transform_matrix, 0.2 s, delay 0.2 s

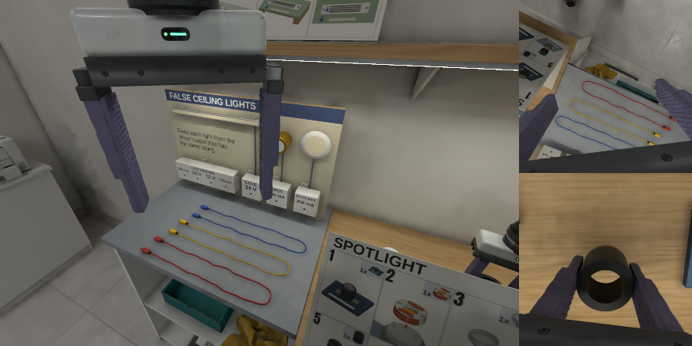R 379 -595 61, 0 -1 -100, 69 73 0, 58. L 372 13 444, 0 0 -100, 0 100 0, 128. Base. Camera 159 -15 596, 84 -14 -52, -16 -99 0
right matrix: -0.728 0.685 0.001 0.379 0.685 0.728 -0.005 -0.595 -0.004 -0.003 -1.000 0.061; gripper: 0.058
left matrix: -1.000 0.000 -0.001 0.372 0.000 1.000 0.001 0.013 0.001 0.001 -1.000 0.444; gripper: 0.128
base: 0.000 0.000 0.000

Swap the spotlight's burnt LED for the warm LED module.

right matrix: -0.825 0.565 -0.001 0.417 0.565 0.825 -0.002 -0.527 0.000 -0.003 -1.000 0.114; gripper: 0.048
